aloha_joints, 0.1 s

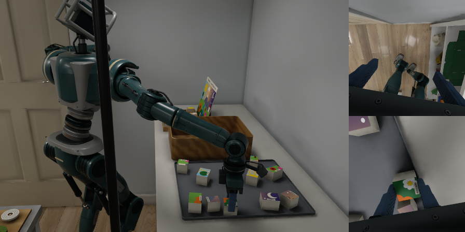R joints 91 122 -112 48 -77 74 -17, -53 -787 41, -1 0 -100, -86 -51 1, 42. L joints 101 65 -91 121 -81 95 -99, 379 263 191, 0 0 -100, 42 -91 0, 110. Torso joints 403. Base. Camera -786 -1079 630, 76 54 -35, 58 -81 1
[1.768, 1.130, -1.588, 2.105, -1.410, 1.665, -1.724, 1.00, 1.592, 2.135, -1.959, 0.835, -1.336, 1.294, -0.290, 0.38, 0.403, 0.000, 0.000, 0.000]

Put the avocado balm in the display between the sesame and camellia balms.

[1.769, 1.129, -1.588, 2.106, -1.410, 1.665, -1.723, 1.00, 1.597, 2.133, -1.965, 0.829, -1.335, 1.293, -0.294, 0.35, 0.403, 0.000, 0.000, 0.000]
